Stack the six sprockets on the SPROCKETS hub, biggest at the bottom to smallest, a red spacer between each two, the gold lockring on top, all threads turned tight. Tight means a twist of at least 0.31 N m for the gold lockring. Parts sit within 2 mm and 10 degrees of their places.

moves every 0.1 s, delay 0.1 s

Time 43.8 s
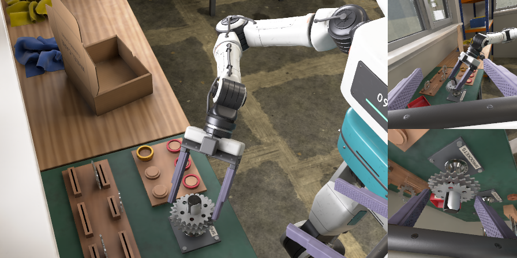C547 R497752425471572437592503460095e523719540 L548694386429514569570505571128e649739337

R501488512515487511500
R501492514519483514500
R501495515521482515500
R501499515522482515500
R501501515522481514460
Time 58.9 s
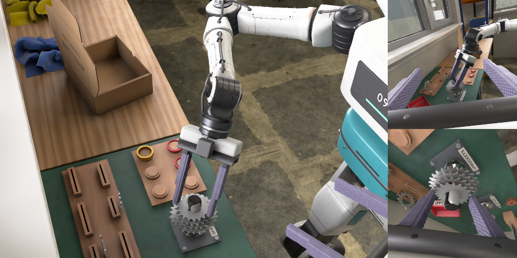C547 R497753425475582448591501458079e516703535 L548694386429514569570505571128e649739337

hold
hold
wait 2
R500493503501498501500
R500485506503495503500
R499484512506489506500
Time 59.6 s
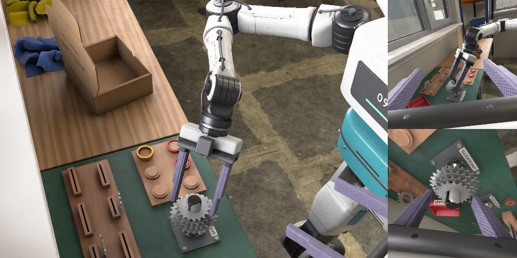C547 R497751426476582448592502460083e516703535 L548694386429514569570505571128e649739337

R498488517508483509500
R497493520510479512500
R498497520511476514500
R499500519512474515500e504491510
R499502519513473515500e503489507
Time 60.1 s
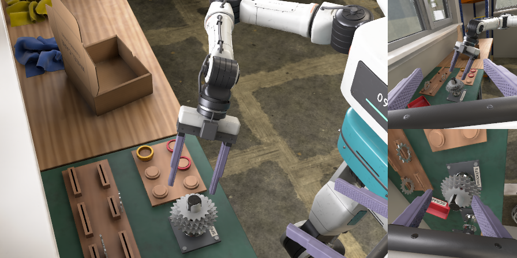C547 R496746436476586455596529504083e518697541 L548694386429514569570505571128e649738337

R498503519513474515500
R498503519512474514468
R498503518512474514500
R498505518513474515500
R498505518513474515500
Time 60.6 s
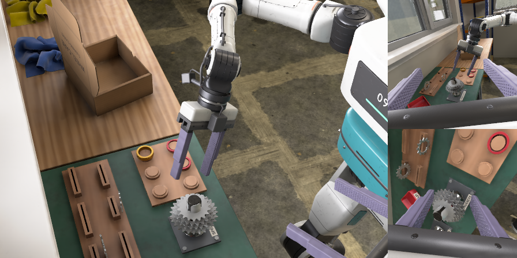C547 R495748446472589463570545556055e521694546 L548694386429514569570505571128e649739337

R498505518512474515500
R498506518512474514500
R498506518513473514500
R498506518513473515500
R497507518512474515500
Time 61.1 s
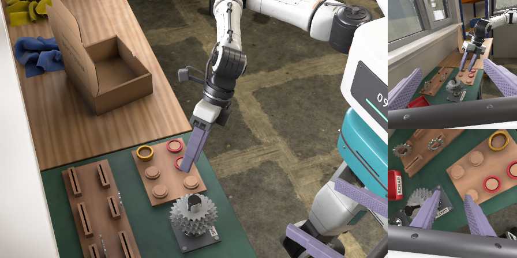C547 R494751455466588468525542587051e524694551 L548694386429514569570505571128e649739337

R498508517512474514500
R498507517512474514500
R498507517512474515500
R498508518512474515500
R497511519512475514500
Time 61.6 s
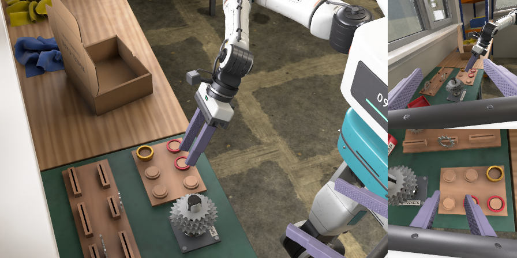C547 R493755466457584468465517592051e532695562 L548694386429514569570505571128e649739337

R496513520510478512500
R497513518507485508500
R497512514504492504500
R498508507502497502500
hold
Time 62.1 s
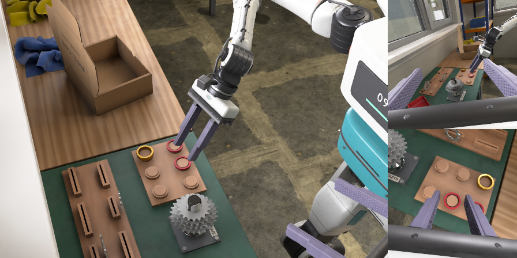C547 R491762474453582467442500581051e540695569 L548694386429514569570505571128e649739337

R500500500500500500500
R500500500
hold
R500501500
R498506499
R497511498
R496514497
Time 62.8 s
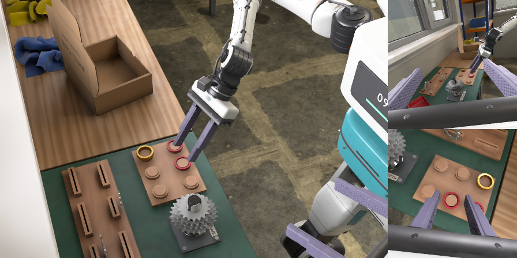C547 R491763474453582467442500581051e540696568 L548694386429514569570505571128e649739337

R496516496
R496514497e494501495
R497510498e495498496
R498505499e498499499
hold
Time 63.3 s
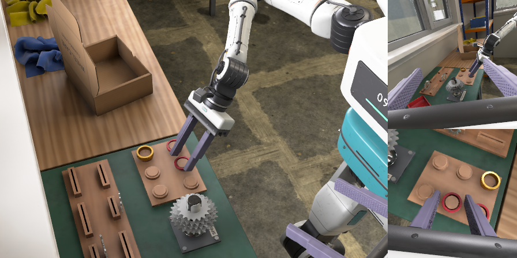C547 R488770472453582467442500581051e537697566 L548694386429514569570505571128e649739337

hold
R500500500500500500487
hold
hold
hold
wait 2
